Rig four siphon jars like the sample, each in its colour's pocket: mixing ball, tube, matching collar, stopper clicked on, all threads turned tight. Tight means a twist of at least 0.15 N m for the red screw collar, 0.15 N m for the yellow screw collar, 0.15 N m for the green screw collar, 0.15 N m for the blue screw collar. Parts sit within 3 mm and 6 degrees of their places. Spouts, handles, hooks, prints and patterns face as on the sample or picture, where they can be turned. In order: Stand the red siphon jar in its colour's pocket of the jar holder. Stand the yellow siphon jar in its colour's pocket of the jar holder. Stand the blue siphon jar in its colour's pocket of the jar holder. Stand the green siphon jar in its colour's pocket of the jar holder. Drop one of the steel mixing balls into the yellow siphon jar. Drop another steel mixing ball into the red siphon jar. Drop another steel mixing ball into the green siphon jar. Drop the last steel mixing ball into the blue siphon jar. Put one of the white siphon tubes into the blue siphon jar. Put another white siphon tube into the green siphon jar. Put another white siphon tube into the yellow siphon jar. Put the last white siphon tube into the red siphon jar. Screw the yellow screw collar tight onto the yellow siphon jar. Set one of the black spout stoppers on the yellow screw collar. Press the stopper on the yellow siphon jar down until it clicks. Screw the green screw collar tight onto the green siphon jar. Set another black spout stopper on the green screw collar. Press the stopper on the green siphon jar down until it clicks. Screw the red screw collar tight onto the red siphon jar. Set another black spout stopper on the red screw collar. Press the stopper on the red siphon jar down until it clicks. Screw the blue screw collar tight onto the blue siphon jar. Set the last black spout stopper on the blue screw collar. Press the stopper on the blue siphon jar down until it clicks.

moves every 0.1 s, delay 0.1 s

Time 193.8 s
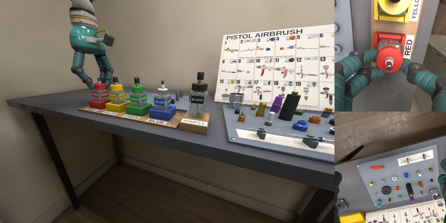C520 R564467265499600501418499557126t500425646i512574647m488574647e617424215 L449513343500600500465500406020t500519645i512478647m488487644e386455302 E534520

L501500500t500485494i500518494m500504499
Lt500495499i500506499m500501500
Lt500501500i500499500m500499500
Lt500502500i500498500m500498500
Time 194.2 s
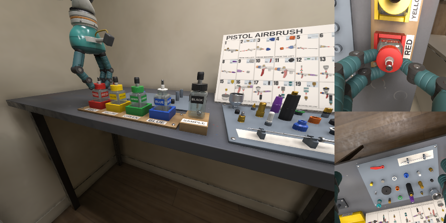C520 R564467265499600501418499557126t500425646i512574647m488574647e617424215 L449513343500600500465500406021t500520645i512477647m488487644e386455302 E534520

Lt500503500i500497500m500497500
L501499499t500503500i500496500m500495500
L501491499t500505500m500489501
L501482501i500499500m500488502
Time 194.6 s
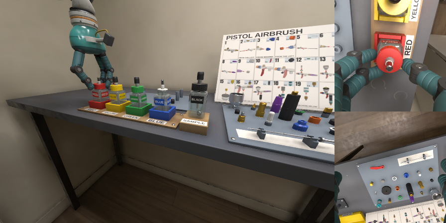C520 R564467265499600501418499557126t500425646i512574647m488574647e617424214 L449513343500600500464500407028t500523645i512474647m488483645e386455302 E534520

L501473508t500503500i500500499e504500507
L502469517m500497501
L505481532
L507497545
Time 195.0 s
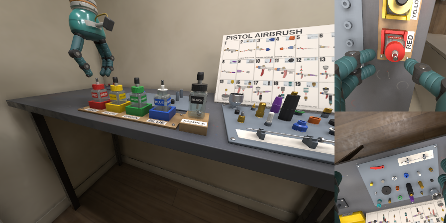C520 R564467265499600501418499557126t500425646i512574647m488574647e617424214 L449502347500600500465500406038t500527645i512473647m488473646e388454305 E534520

L507509551
L507515552
L507518551
L508518550
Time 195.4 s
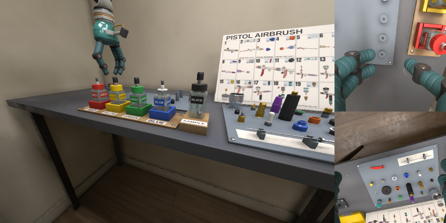C520 R564468265499600501418499557126t500425646i512574647m488574647e617424214 L453504368499600499465499406038t500528645i512473646m488473646e399447317 E534520

L507519551
L507519551e541495527
L507519548e542501525
L507518545e542509524
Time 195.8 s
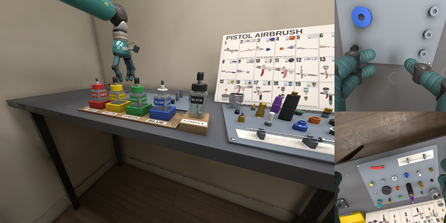C520 R564468265499600501418499557126t500425646i512574647m488574647e617425215 L457513393499600499464499407038t500528645i512473646m488473646e420445332 E534520

L504520533
L502518520
L500511508
hold
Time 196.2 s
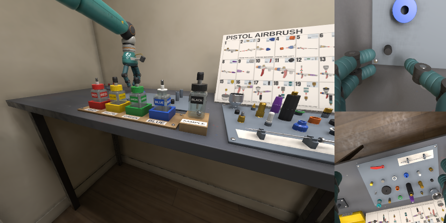C520 R564468265499600501418499557126t500425646i512574647m488574647e617424214 L459520405499600499464499407038t500528645i512473646m488473646e430449337 E534520

hold
hold
L500509499t500496500i500504500m500504500
L500516499
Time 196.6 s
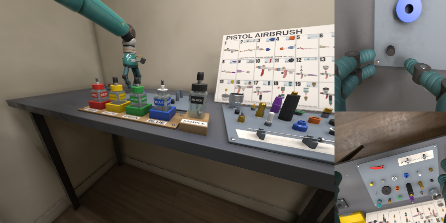C520 R564468265499600501418499557126t500425646i512574647m488574647e617425214 L459521405499600500464500407038t500528645i512473646m488473646e430450337 E534520

L500515499t500496500i500504500m500505500
L500510500t500496500i500504500m500504500
L500505500t500496500i500504500m500504500
Lt500496500i500504500m500504500
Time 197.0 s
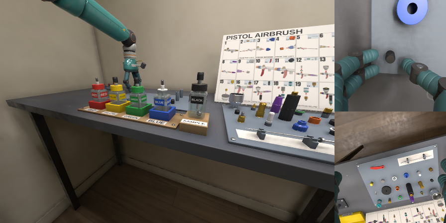C520 R564468265499600501418499557126t500425646i512574647m488574647e617425214 L459527405499600500464500407028t500523645i512477646m488478646e430452338 E534520

L500500500t500496500i500504500m500504500
Lt500496500i500504500m500504500
Lt500496500i500504500m500504500
Lt500496500i500504500m500504500
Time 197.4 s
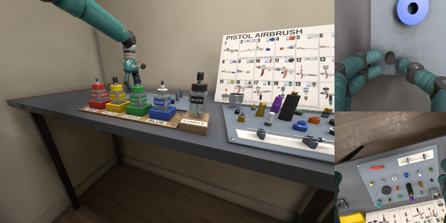C520 R564468265499600501418499557126t500425646i512574647m488574647e617425214 L459527405499600500464500407018t500518645i512482646m488483646e430452338 E534520

Lt500496500i500504500m500504500
Lt500496500i500504500m500504500
Lt500496500i500504500m500504500
Lt500501500i500499500m500505500
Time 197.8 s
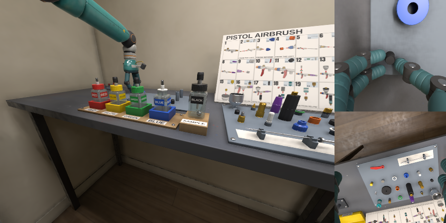C520 R564468265499600501418499557126t500425646i512574647m488574647e617425214 L459527405499600500464500407009t500513645i512486646m488487646e430452338 E534520

Li500499500m500505500
Lm500505500
Lm500505500
L500499499500499500500t500497499i500503499m500501499
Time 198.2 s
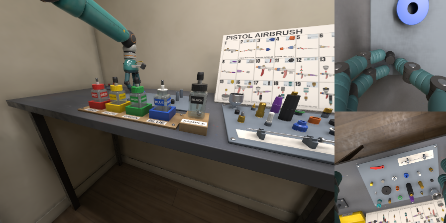C520 R564468265499600501418499557126t500425646i512574647m488574647e617425214 L459527405499600500464500407008t500514645i512486647m488493647e430452338 E534520

L499491496500496500500t500497500i500504500m500502500
L498482490500491500500t500496500i500505500
L497477474500480500500t500499500i500501500m500501500
L494476458500469500500t500497498i500503498m500502499
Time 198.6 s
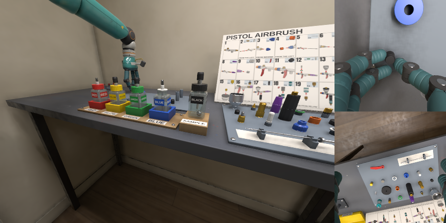C520 R564468265499600501418499557126t500425646i512574647m488574647e617424214 L458523403500600500471500404004t500512645i512487647m488495646e427449336 E534520

L492478450500462500500
L493480448499456500500t500496498i500505498m500503499
L493481448499453500500t500496499
L493481447499452500500
